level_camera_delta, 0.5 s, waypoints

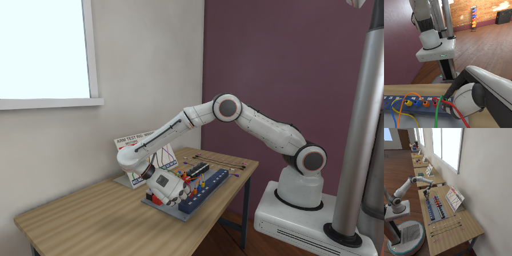R -25 437 742, 39 71 59, 75 14 -65, 0, tips 18 53 177, 22 81 179, 9 65 89, -14 61 79, -31 59 72. Base. Camera 533, 0 19 98, 100 -2 0

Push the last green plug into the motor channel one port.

R498512501t504513496i502486495m500500500r499500500l501500500 B500500500
